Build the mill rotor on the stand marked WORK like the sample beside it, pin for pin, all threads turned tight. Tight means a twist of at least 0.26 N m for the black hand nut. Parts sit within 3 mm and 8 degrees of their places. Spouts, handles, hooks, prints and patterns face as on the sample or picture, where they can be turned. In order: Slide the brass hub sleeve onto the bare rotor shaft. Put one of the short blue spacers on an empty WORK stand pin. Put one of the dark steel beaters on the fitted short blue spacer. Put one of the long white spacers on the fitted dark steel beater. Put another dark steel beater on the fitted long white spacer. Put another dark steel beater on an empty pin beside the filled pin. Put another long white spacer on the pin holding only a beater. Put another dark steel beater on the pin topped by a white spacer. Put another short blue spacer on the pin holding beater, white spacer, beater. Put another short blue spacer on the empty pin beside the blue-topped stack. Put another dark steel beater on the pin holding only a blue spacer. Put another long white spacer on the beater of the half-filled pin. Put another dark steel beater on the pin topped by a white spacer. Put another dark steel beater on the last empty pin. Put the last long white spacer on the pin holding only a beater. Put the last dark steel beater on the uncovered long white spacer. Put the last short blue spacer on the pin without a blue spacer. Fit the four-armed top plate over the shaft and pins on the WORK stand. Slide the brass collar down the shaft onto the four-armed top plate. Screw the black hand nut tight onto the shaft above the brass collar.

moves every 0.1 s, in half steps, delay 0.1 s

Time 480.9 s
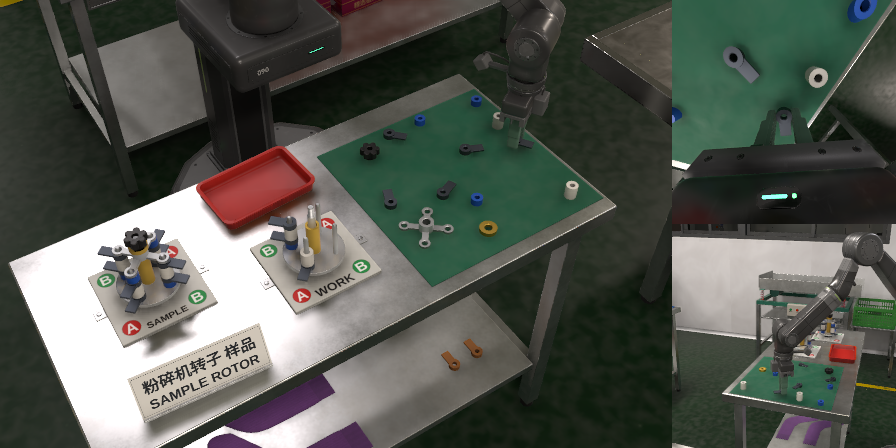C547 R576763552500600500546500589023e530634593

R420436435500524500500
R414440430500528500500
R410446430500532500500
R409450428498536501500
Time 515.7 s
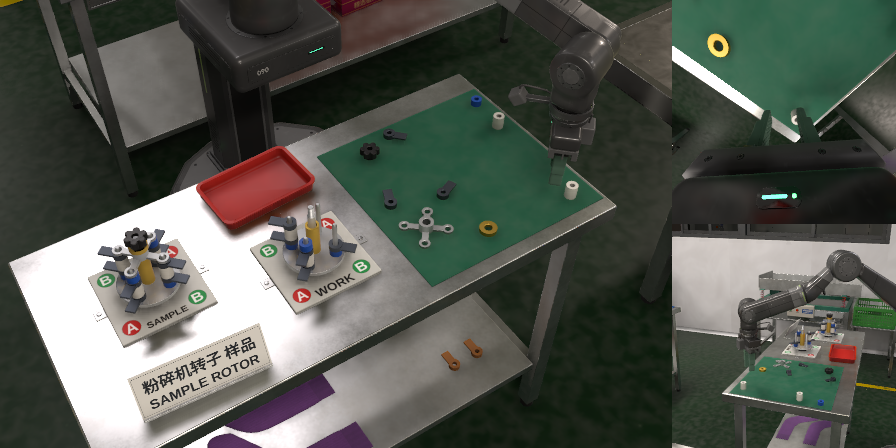C547 R596756519500600500522500597036e536657578

R525516510
hold
hold
hold
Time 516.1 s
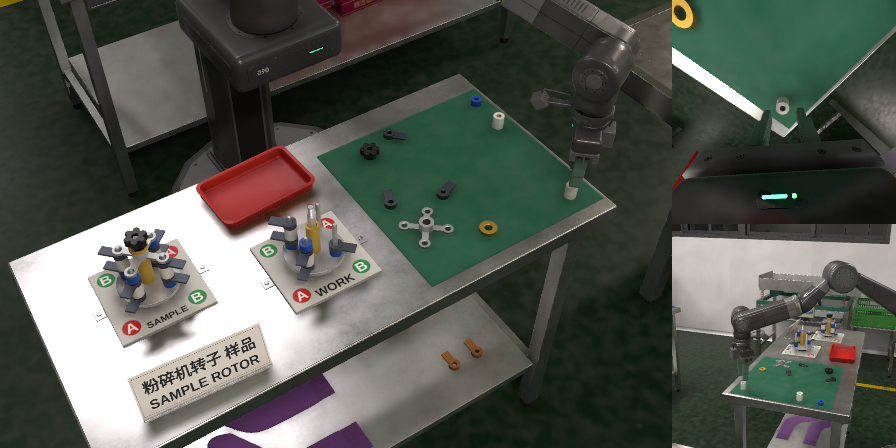C547 R599758520500600500523500597036e538660578

hold
hold
R495498498
hold
hold
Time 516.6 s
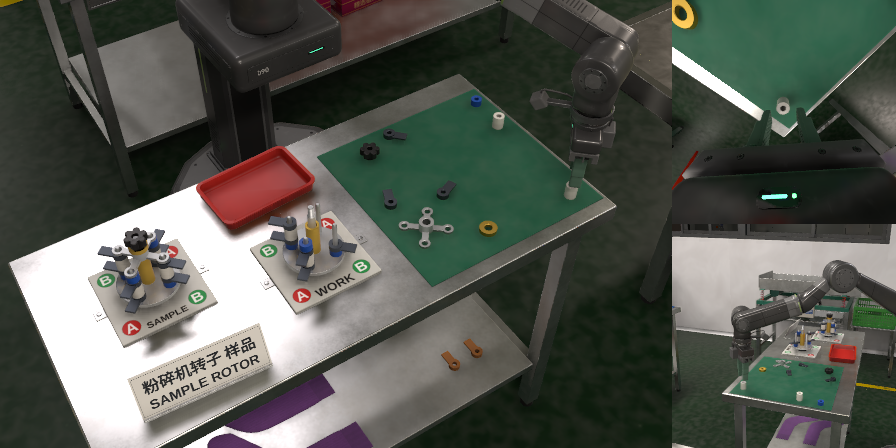C547 R599758520500600500522500597036e538660578

hold
R498510501
R498522501
R498532501
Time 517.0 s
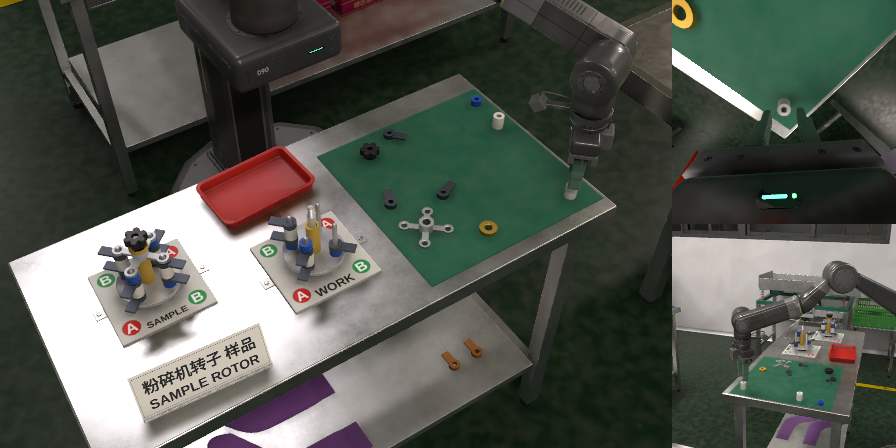C547 R599761520500600500522500597036e539662578

R498532501
R496526501
R498514501
hold
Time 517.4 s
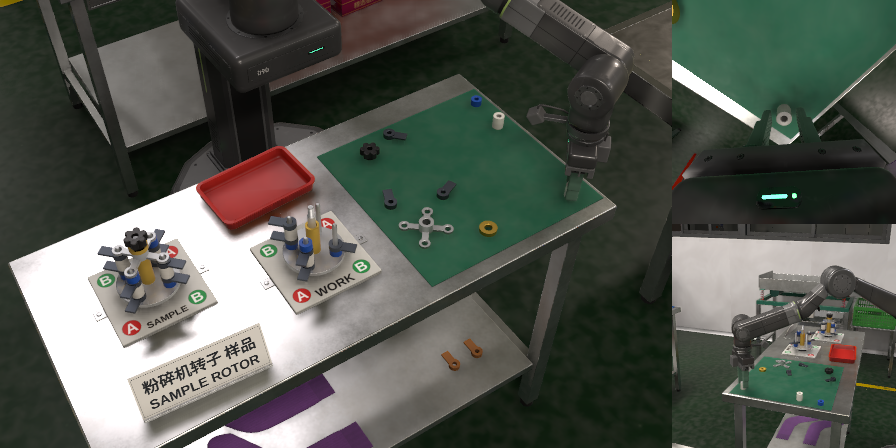C547 R599767520500600500522500597036e540665577

hold
hold
R498498501500502500479
hold
hold
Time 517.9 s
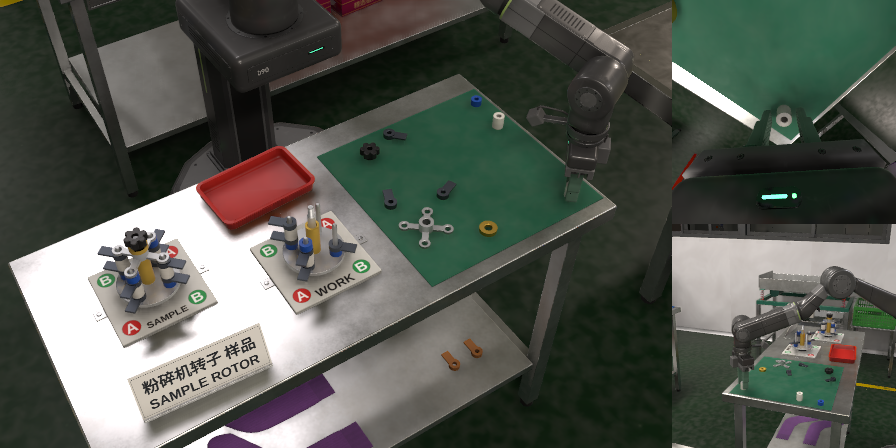C547 R599767520500600500523500597036e540665577

hold
hold
hold
hold
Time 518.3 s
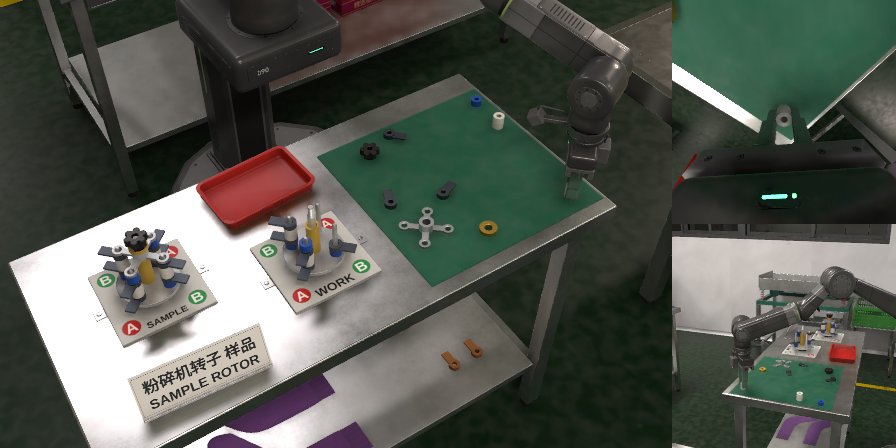C547 R599767520500600500523500597020e540665577

R496498501500500500493
R496490499500500500504
R493476498
R476460491
R445450481
R418450471
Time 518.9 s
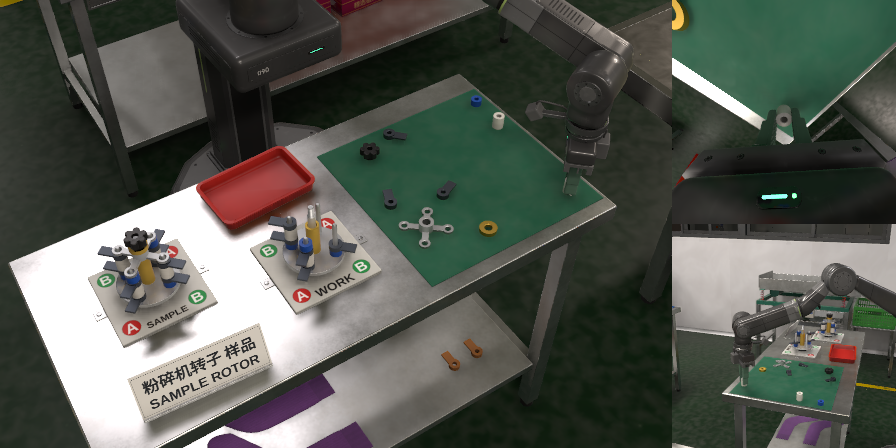C547 R595761518500600500523500597020e536657576

R403456466
R396462464
R394468463
R394472463
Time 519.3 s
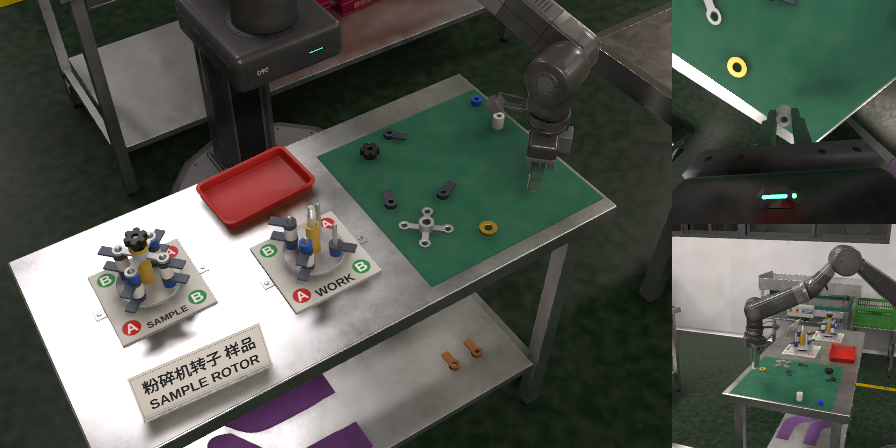C547 R574752510501600500523500597020e523643572

R394474463
R394474463
R394476463
R394478463
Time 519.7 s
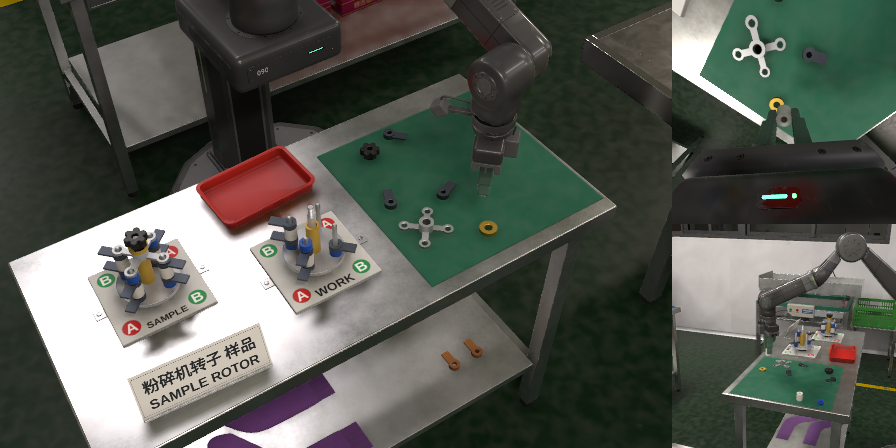C547 R547746501501600500523500597020e510635567

R394480463
R393480461
R393482461
R394482463
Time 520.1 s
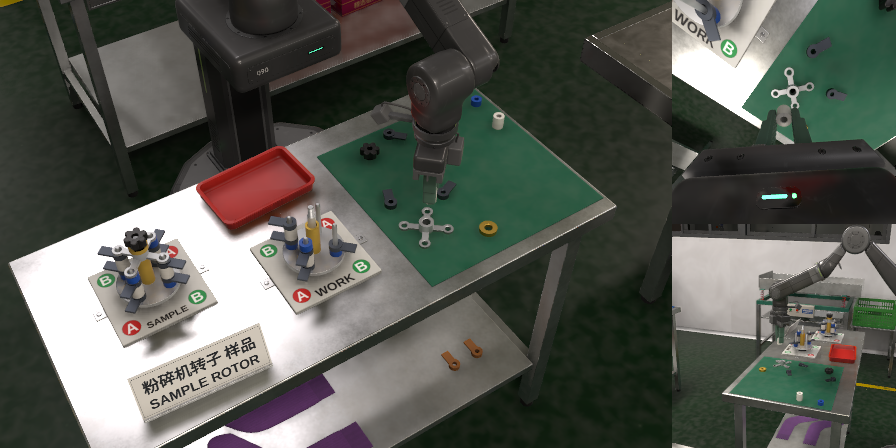C547 R526742493500600500523500597020e497630563

R394486463
R396486464
R401488464
R418492471
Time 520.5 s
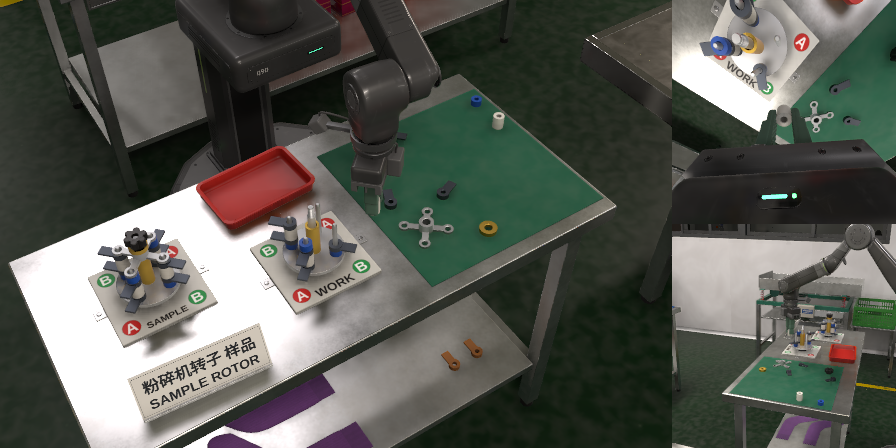C547 R503739484500600500523499597020e486628558

R443496482
R470498492
R489498498
hold
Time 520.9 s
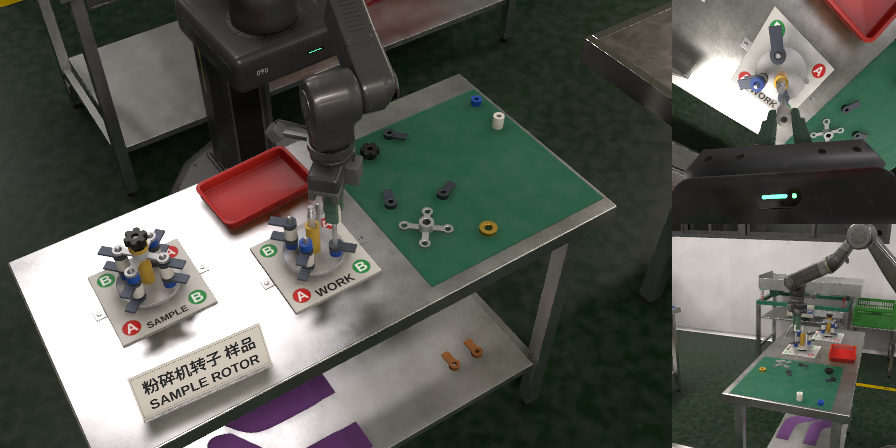C547 R492739480500600500523500597020e481628556

hold
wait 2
R503498503
hold
R501498504
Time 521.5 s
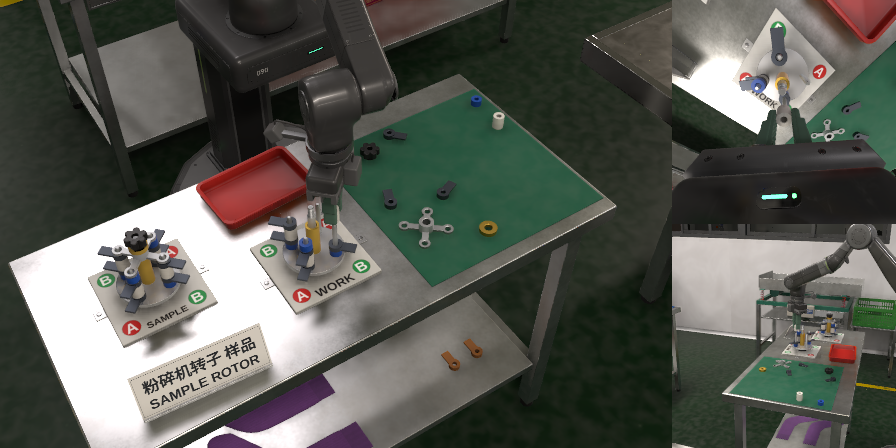C547 R492739481500600500523500597020e482628556

hold
hold
R501506502
R501514502
R501518502
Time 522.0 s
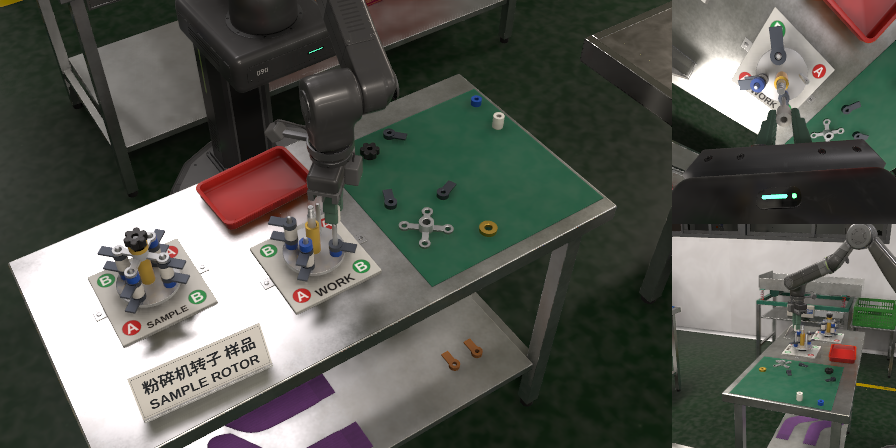C547 R492741481500600500523500597020e482629556

R501520502
R499532503
R499542503
R501540502
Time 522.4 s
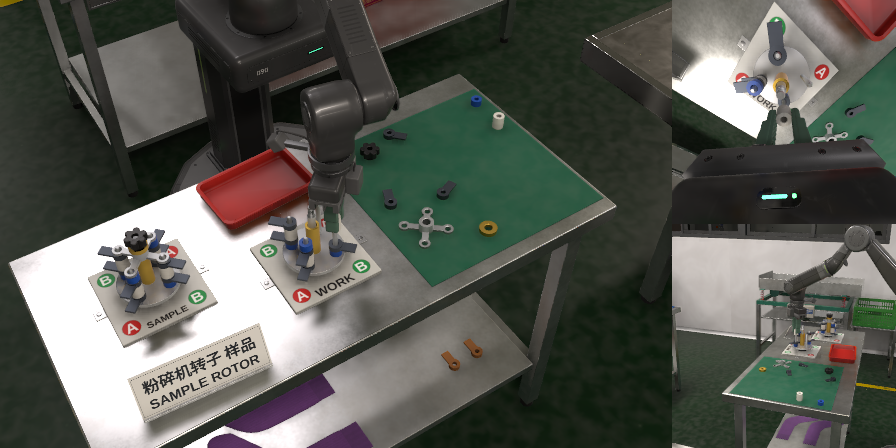C547 R492748481500600500523500597020e483632553

R501532502
R501520502
R500510500
hold
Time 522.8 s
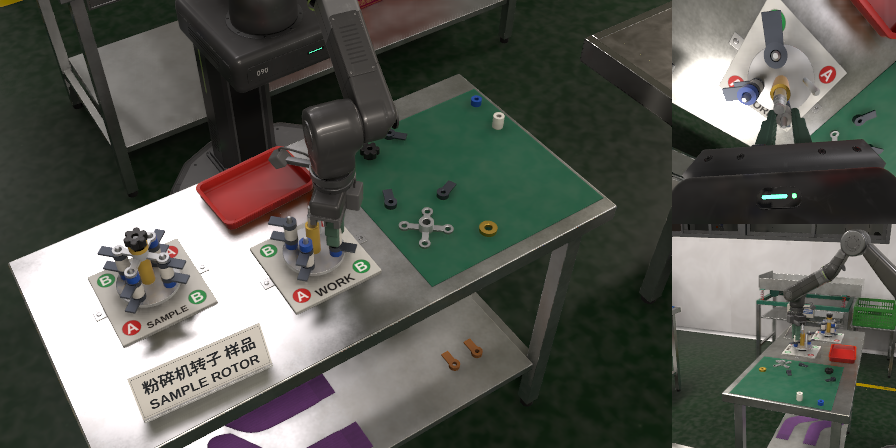C547 R493753481500600500523500597020e484635551

hold
R499498503500500500517
hold
hold
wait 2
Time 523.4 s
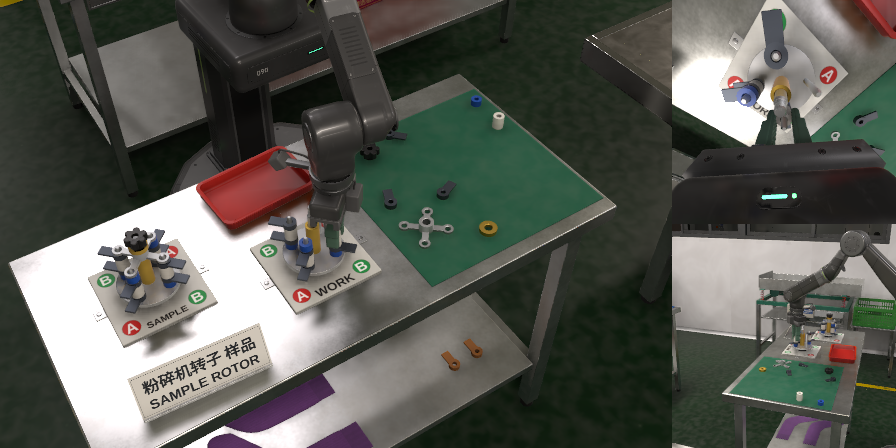C547 R492753481500600501523500597037e484635551

hold
R501496502
R501482502
R501464502
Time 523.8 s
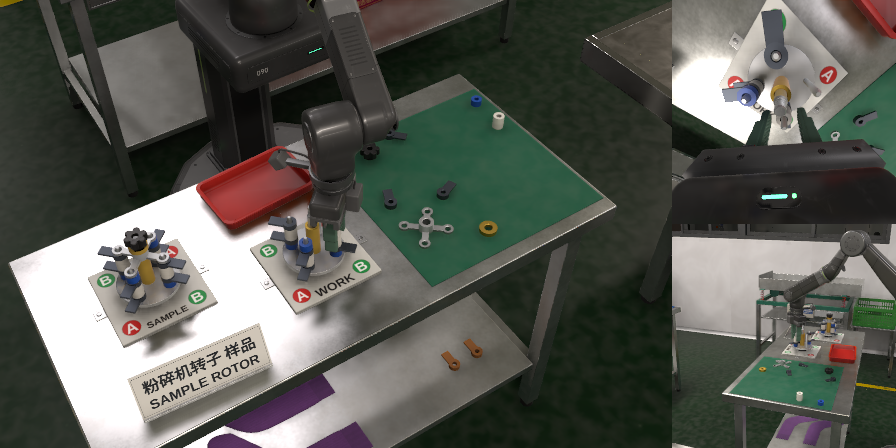C547 R492752481500600501523499597037e483635552

R501440504
R503426514
R513438544
R524462576
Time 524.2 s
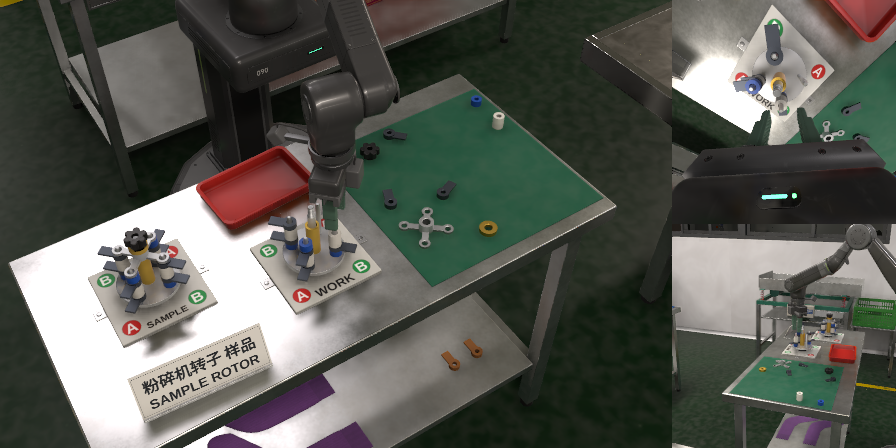C547 R494739485500600500523500597037e482626559

R530486598
R531504608500502500500
R534516609
R534522609500502500500
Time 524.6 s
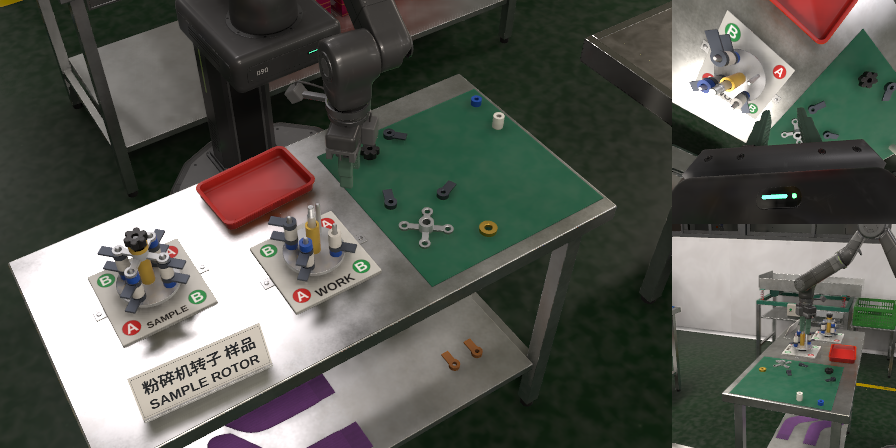C547 R501739508500600500524500597037e485616572

R533526607
R531528608
R531532608500502500500
R532534605
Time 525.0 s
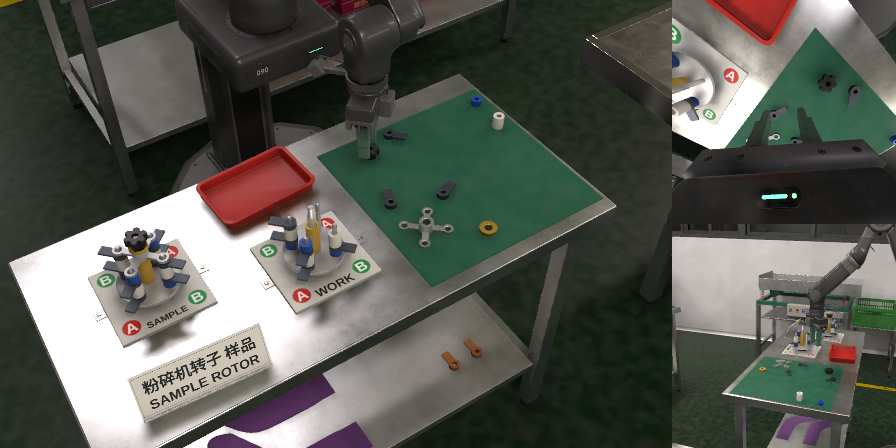C547 R508745531500600499525501597037e491611582

R532538603502502499500
R529540602502502499500
R528542598
R524542589500502500500
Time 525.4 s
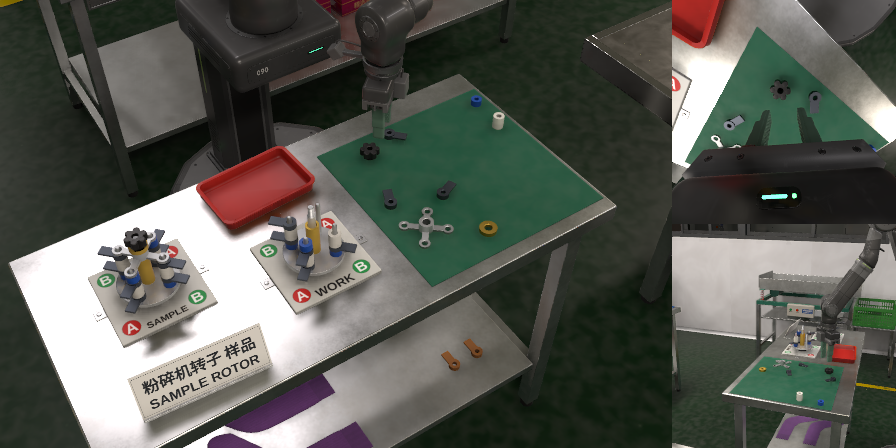C547 R516756556500600500527500596037e500612590

R517536562
R510526535
R503514514
R499504504
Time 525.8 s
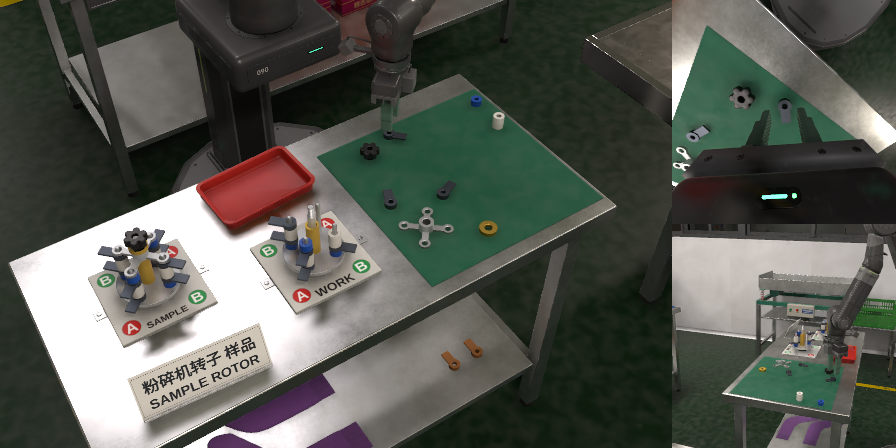C547 R518761563500600500527501596037e507615592

hold
hold
R498498501
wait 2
R496498499
hold
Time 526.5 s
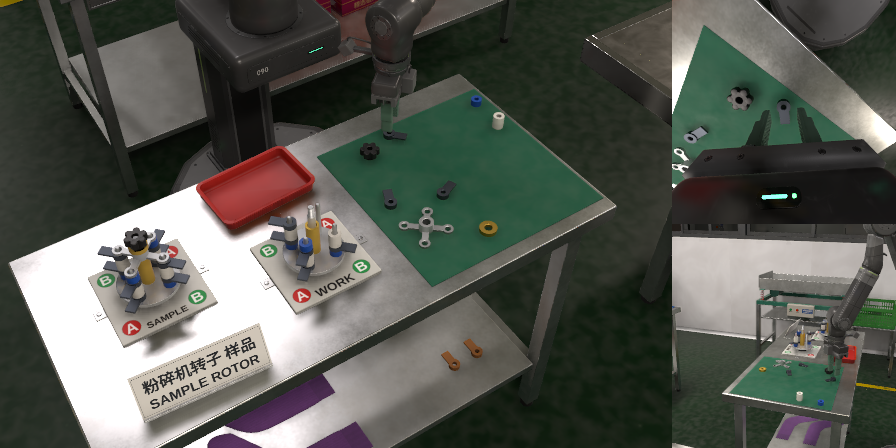C547 R518761563500600500527500596037e507615592

hold
hold
R500512500
R500524500
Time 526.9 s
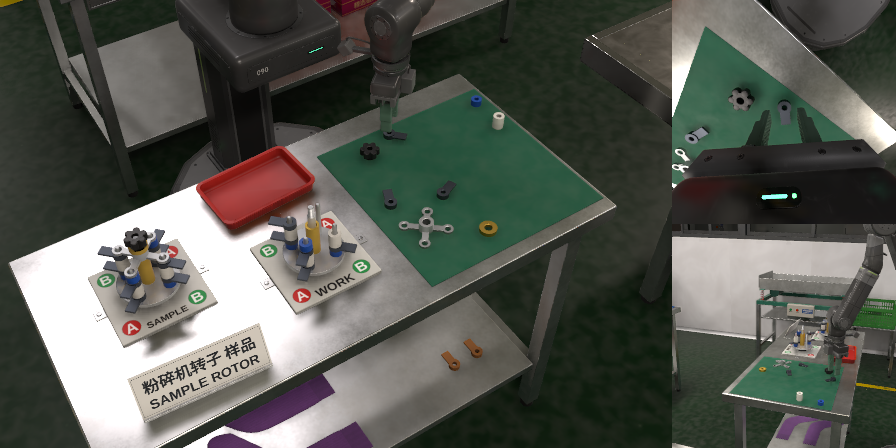C547 R518763563500600500527500596037e508616591

R498530501
R499526503
R499520503
R498514501
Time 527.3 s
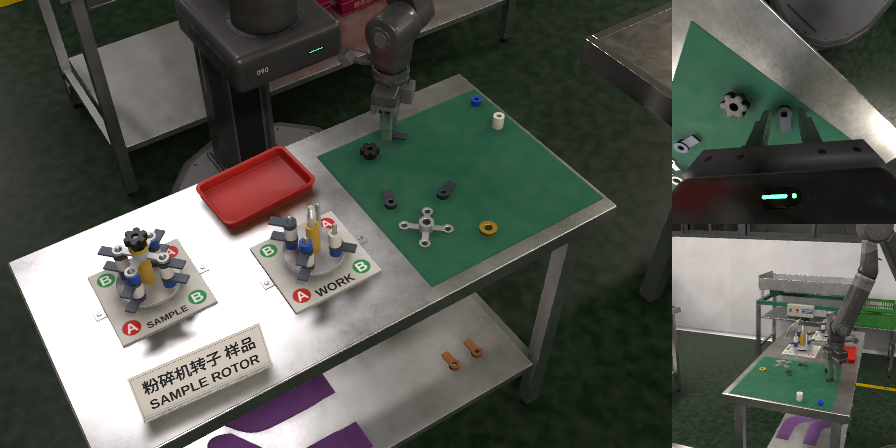C547 R518768563500600500527500596037e512620588

hold
hold
hold
R498500501500500500480
hold
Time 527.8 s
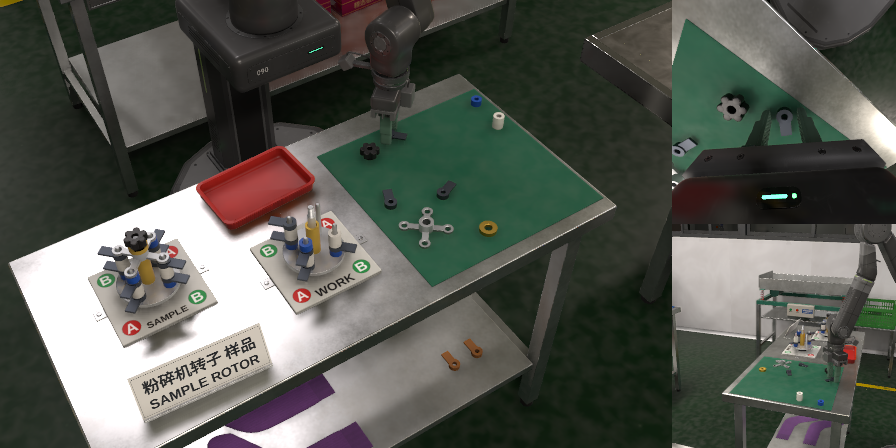C547 R518769563500600500527500596037e513621587

hold
hold
hold
hold
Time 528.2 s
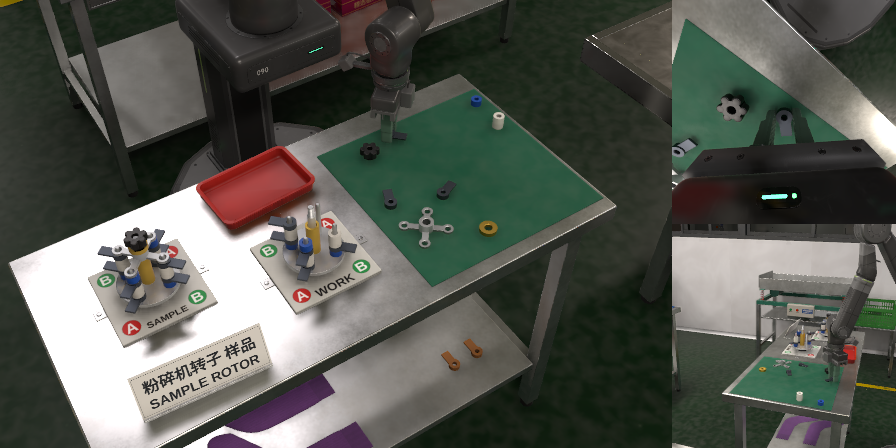C547 R518769563500600500527500596023e513621587

R500490500
R499474498499500498493
R491458480499500498504
R480448450
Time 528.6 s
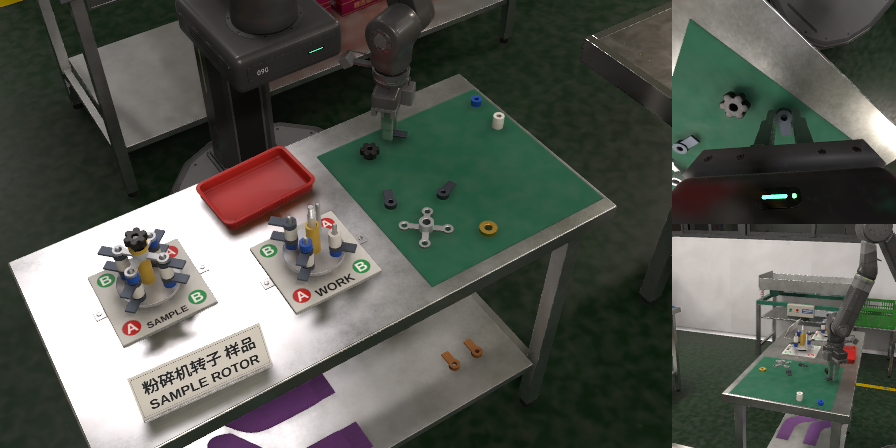C547 R518765562500600500527500596023e508617589

R475446422
R470450407
R468458401500498500500
R467464399
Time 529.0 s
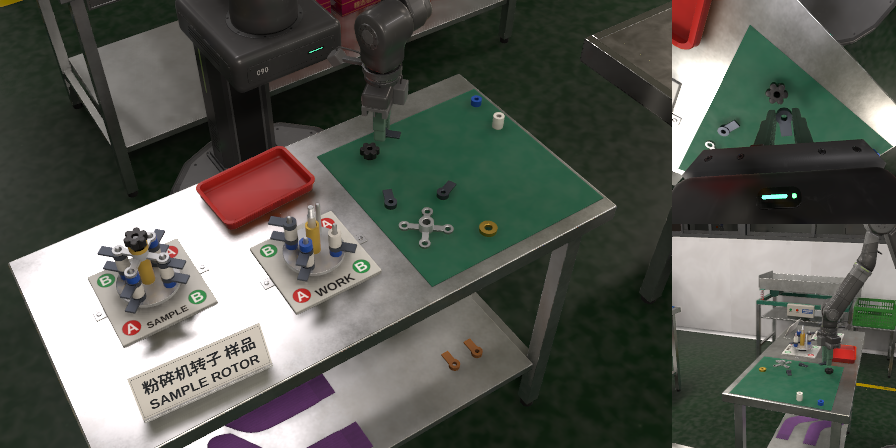C547 R512754544501600500527500596023e496613583

R467468397
R467472397498498501500
R467474397
R466474395500498500500
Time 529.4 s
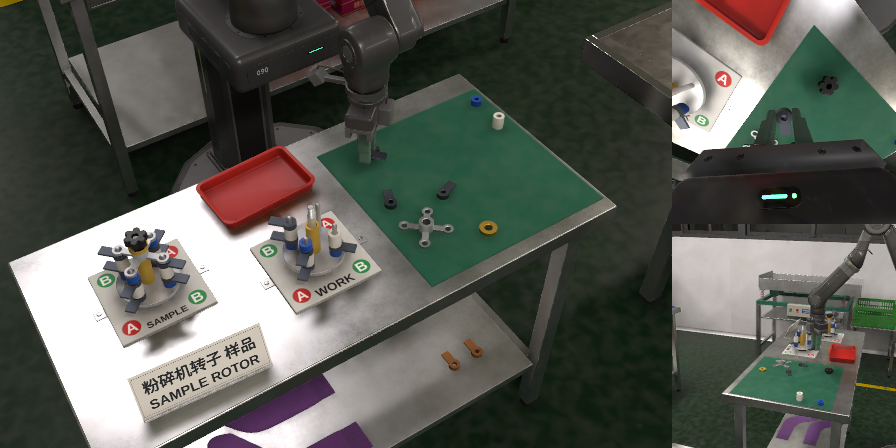C547 R505748521500600500526500597023e489616574

R466478395500498500500
R468480395498498501500
R469482399498498501500
R468484403
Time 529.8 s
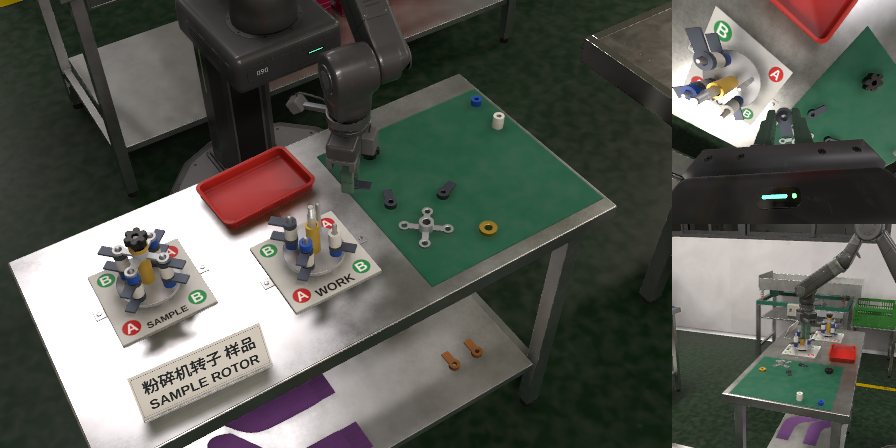C547 R497743497500600500524499597023e484623563

R474488420
R483494445
R490496472498498501500
R497498491
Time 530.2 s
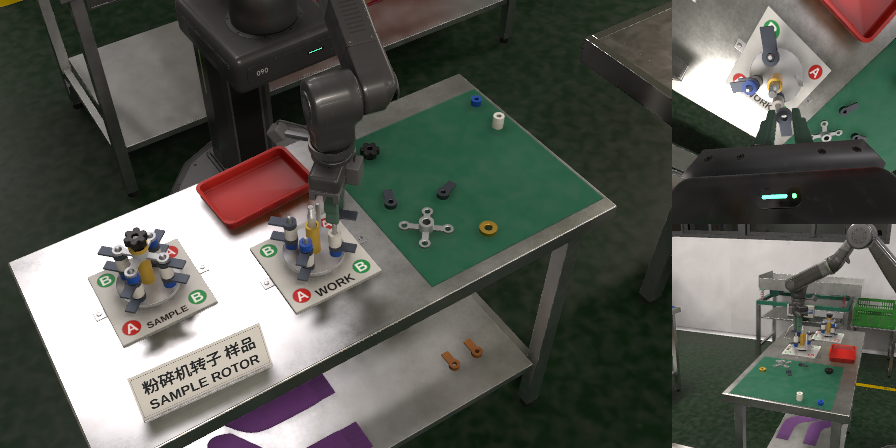C547 R492741481500600500524500597023e482629556

hold
hold
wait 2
R501498504
hold
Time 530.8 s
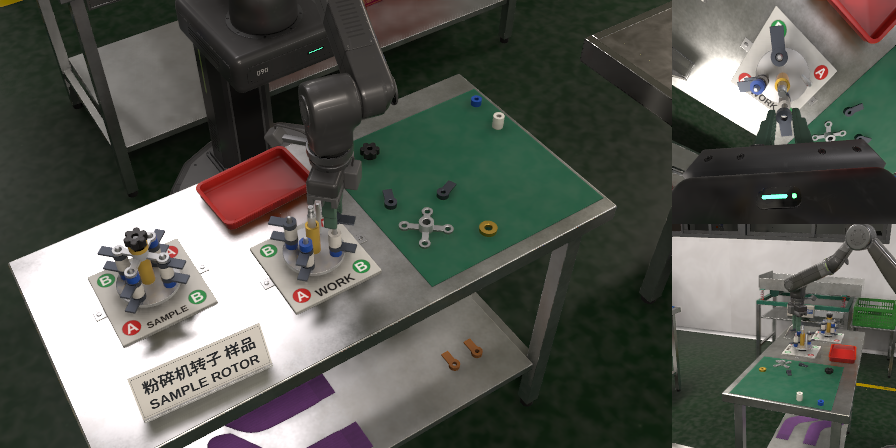C547 R492741480500600500523500597023e482629556

hold
R501498502
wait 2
R501506502500504500500
R499512503500506500500
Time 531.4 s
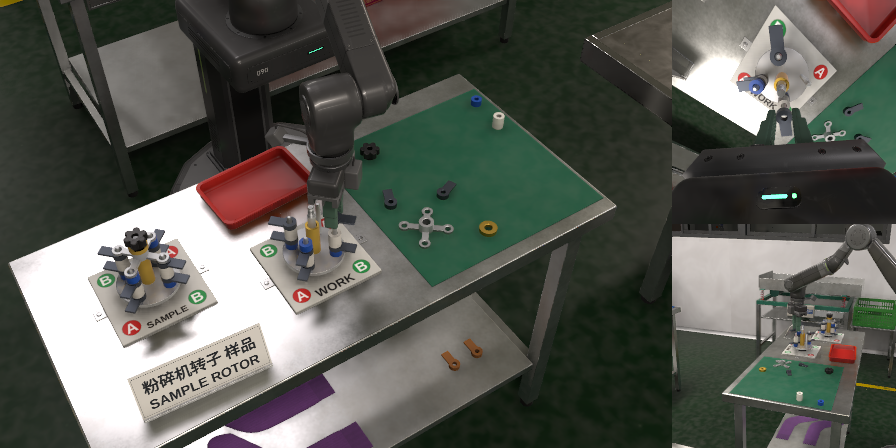C547 R492742481500600500524500597023e482629555

R499516503
R499518503
R501520502
R501520502
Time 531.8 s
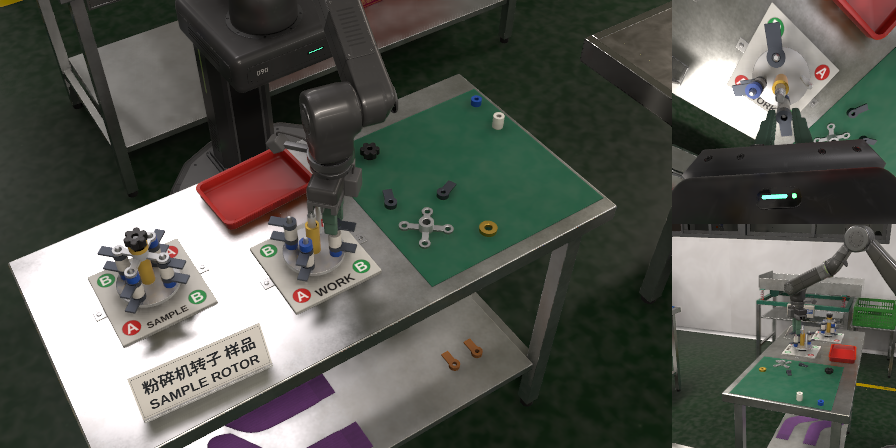C547 R492746481500600500526500597023e483632554

R501514502
R501508502
hold
hold
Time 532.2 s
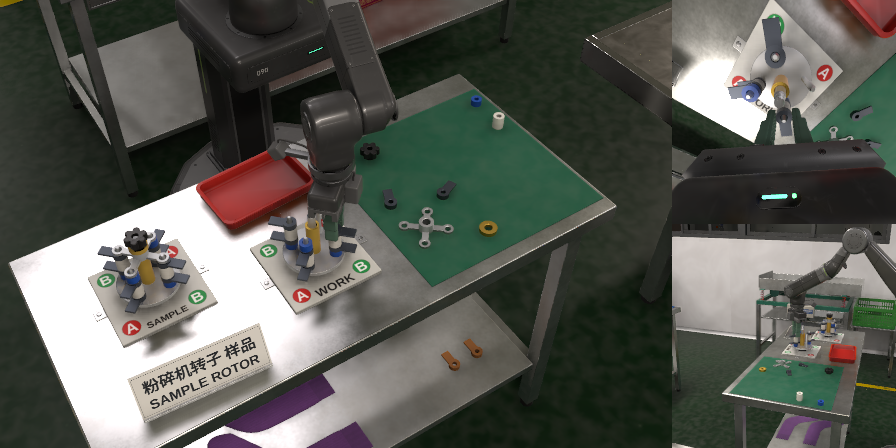C547 R492749481500600500525500597023e483633553

R499498503
hold
hold
hold
R501498502500500500515
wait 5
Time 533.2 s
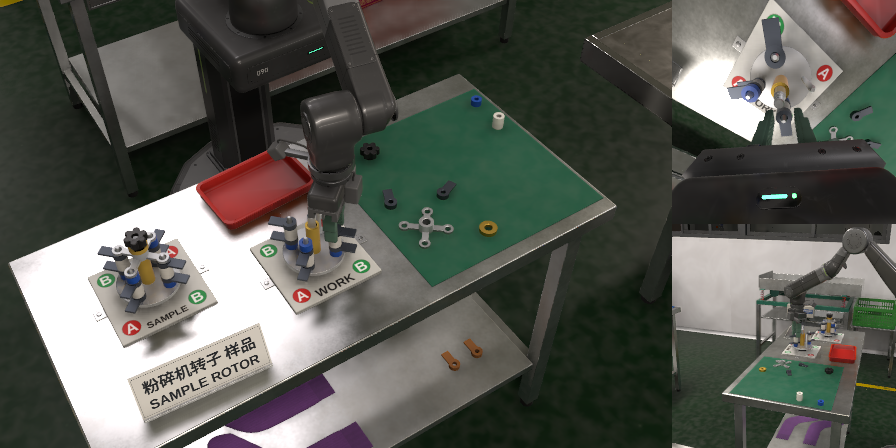C547 R492749481500600500526500597038e483633553

R499490503
R499474503
R504458505500498500500
R511446509499494498500
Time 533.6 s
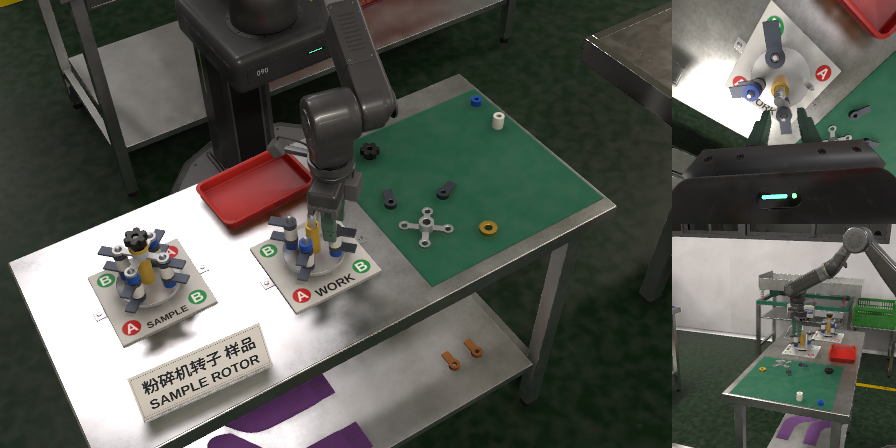C547 R492745481500600500525500597038e482630555

R530454526500486500500
R557480548500472500500
R577506564500458500500
R584520570500448500500
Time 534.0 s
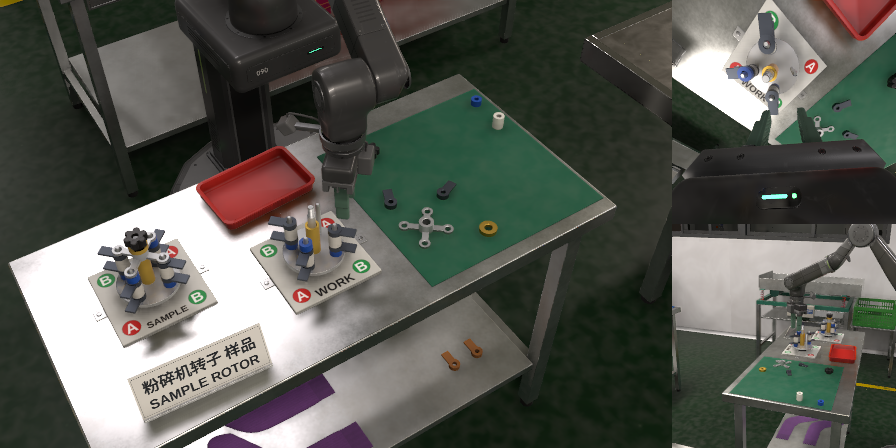C547 R502739488500600500509500600038e487625562

R585530574500444500500
R584536572500440500500
R582540571500438500500
R581544569499438498500
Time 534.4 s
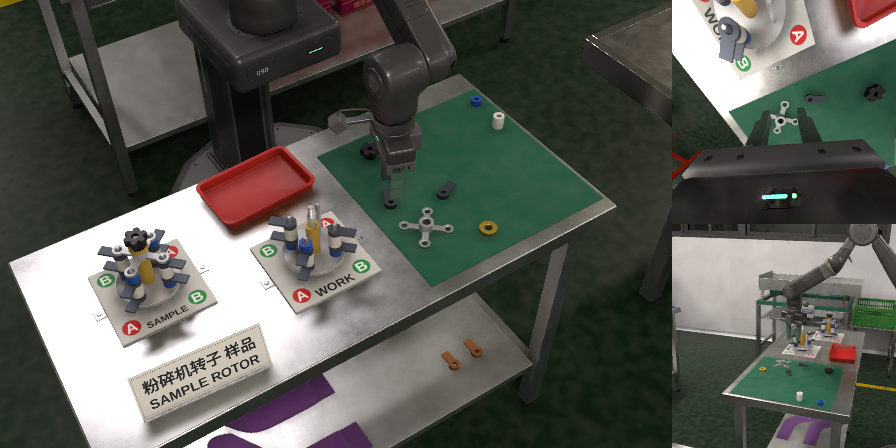C547 R521746504500600500465500594038e499625569

R578548566501440497500
R573550564502444499500
R558544550500452500500
R536534532499460498500
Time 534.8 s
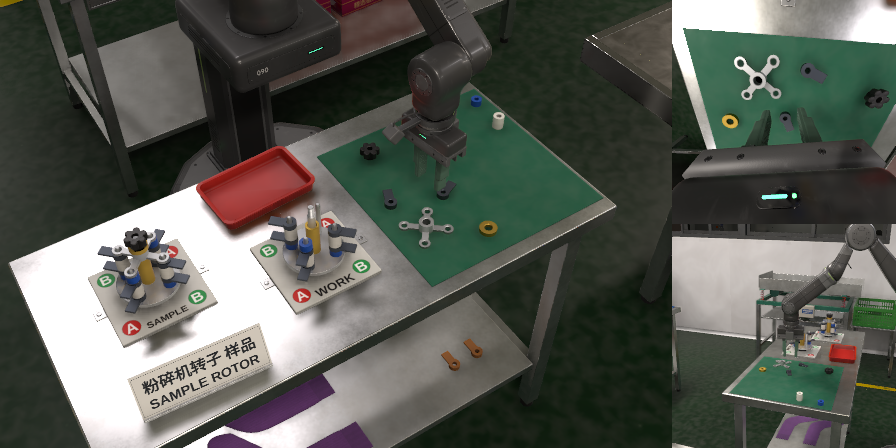C547 R538757518499600501428499569038e510630573

R516522516499474498500
R504510505500490500500
hold
hold
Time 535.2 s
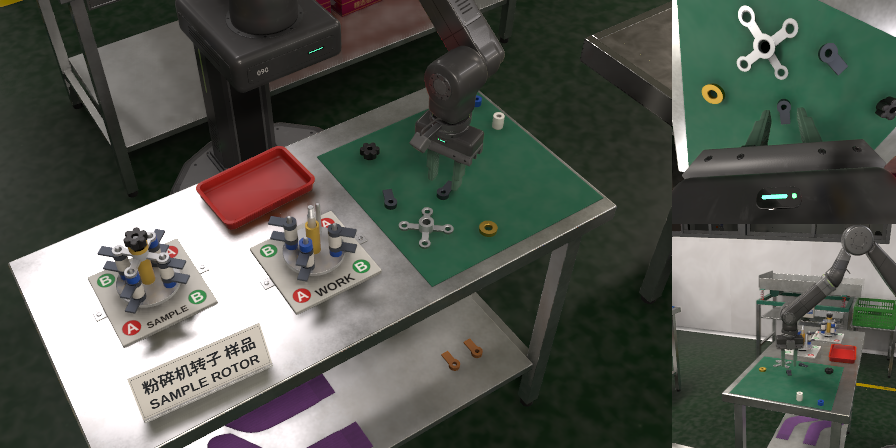C547 R541761521500600500417500556038e513632573

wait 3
R497498499
hold
hold
R498498501
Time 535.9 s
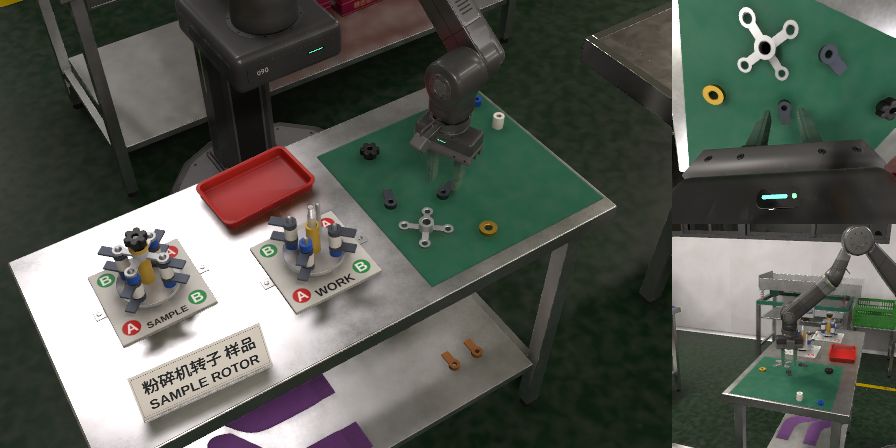C547 R541761521500600500418500557038e513632573

hold
R498500501
R499510503
R499522503
R498528501
R498526501
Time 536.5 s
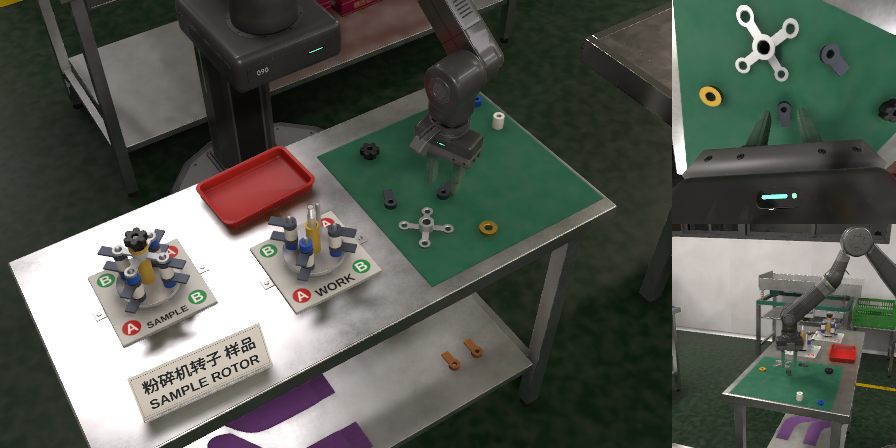C547 R541765521500600500418499557038e514634571

R498520501499498498500
R499514503
R498506501500500500500
hold
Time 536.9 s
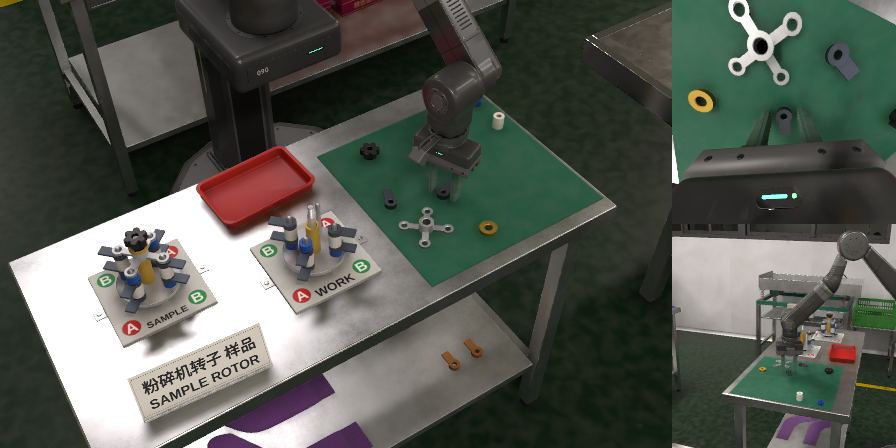C547 R541769521500600500417500556038e515636570

hold
hold
R501498502500500500480
hold
R498500501
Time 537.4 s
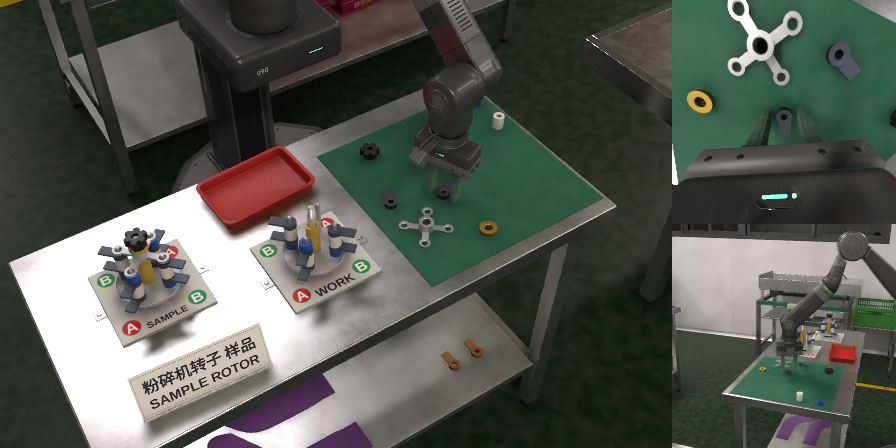C547 R541769521500600500417500556038e515636570

hold
R498498501
hold
R498490501500500500493
R496474499500500500504
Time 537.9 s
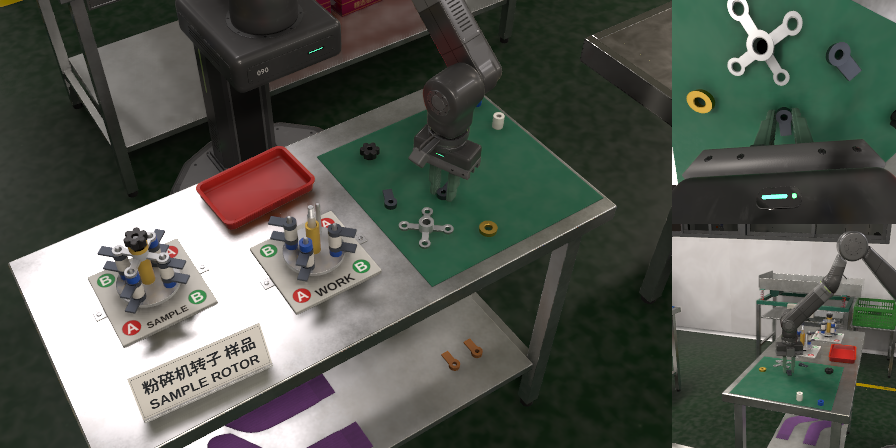C547 R541768521500600500417500556023e515636570

R478454491500498500500
R450438477500494500500
R428434464500488500500
R412442454500484500500
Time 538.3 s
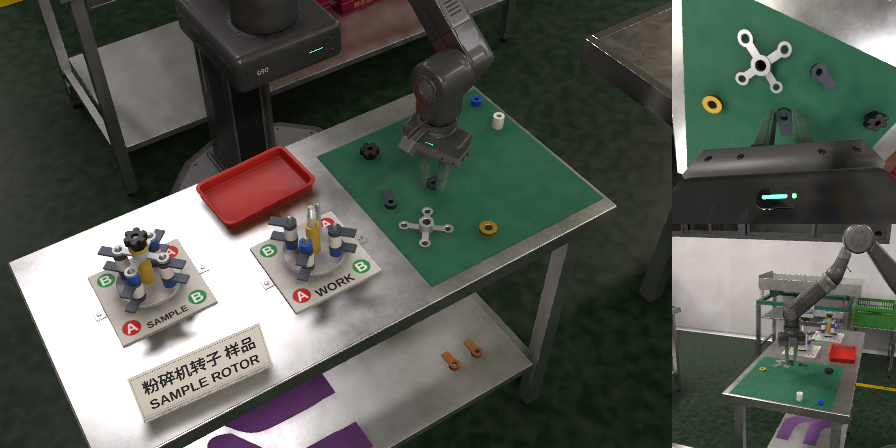C547 R531756516500600500415500552023e506628571

R405450451500484500500
R403456451500482500500
R400462450500482500500
R399466448500482500500
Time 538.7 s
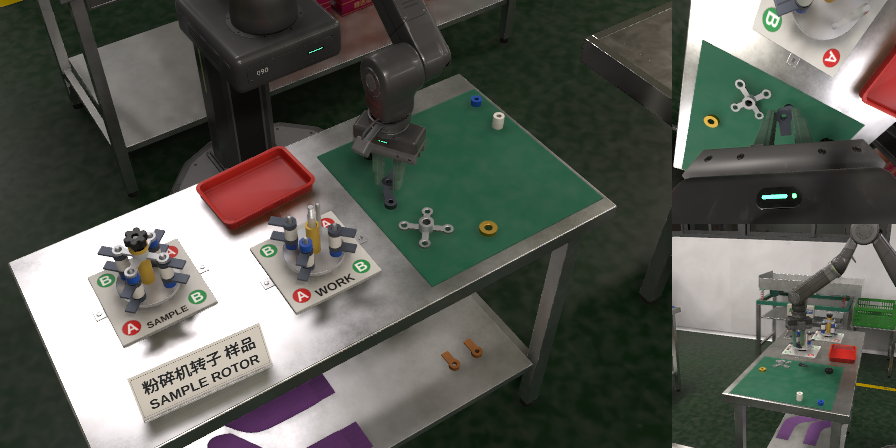C547 R510746505500600500408500540023e492622567

R400472450500482500500
R403476451498482501500
R419482460498484501500
R444488473500488500500
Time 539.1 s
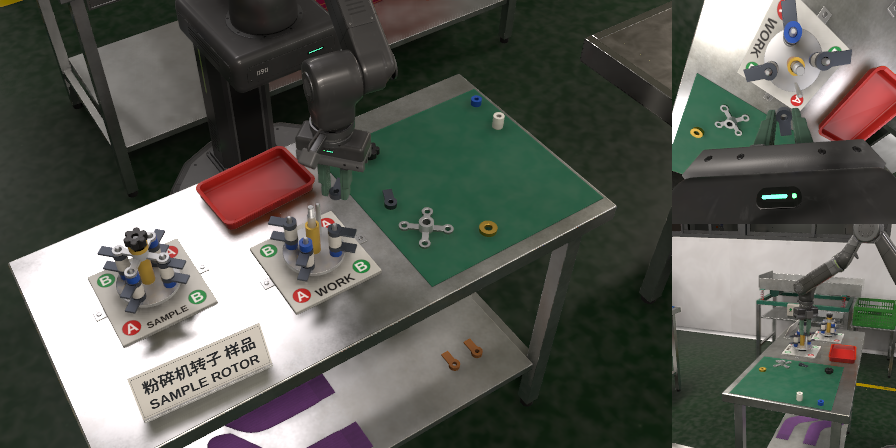C547 R487741493501600500403501526023e480622563

R470494487501492502500
R490498495
hold
hold
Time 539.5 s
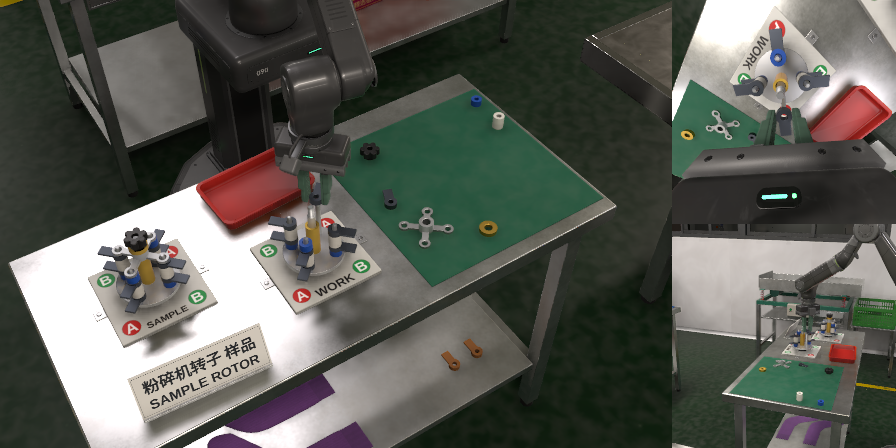C547 R485741492500600501403500524023e478622561

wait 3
R501498504
hold
R501498504
hold
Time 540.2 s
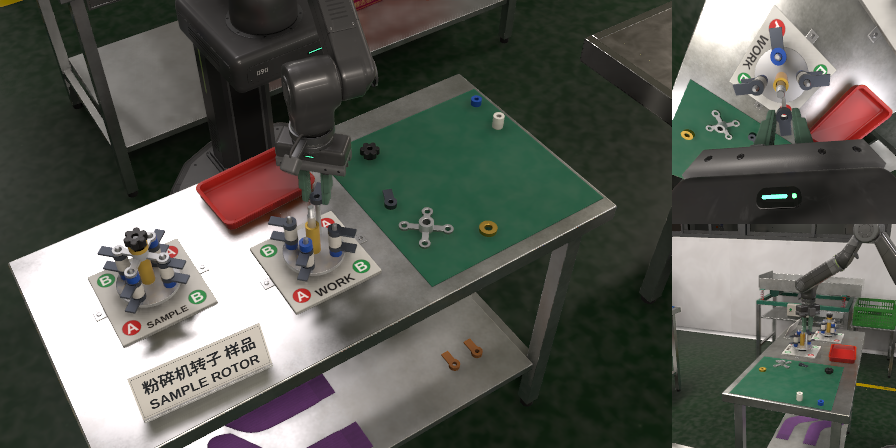C547 R485741492500600501403500524023e478622562

hold
R501506502
R501514502
R501518502
R501520502497500499500
